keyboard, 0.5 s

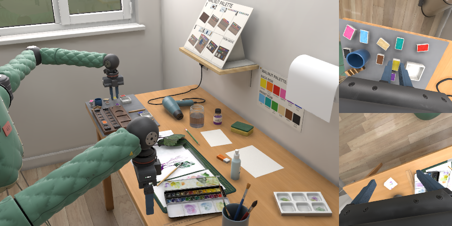R -80 666 848, 0 100 0, -24 0 97, 110. L -331 811 1945, 0 100 0, 94 0 35, 18. Base. Camera 857, -1 43 90, 100 2 0

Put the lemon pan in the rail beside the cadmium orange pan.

L> d2 r28 s81 q1 x18
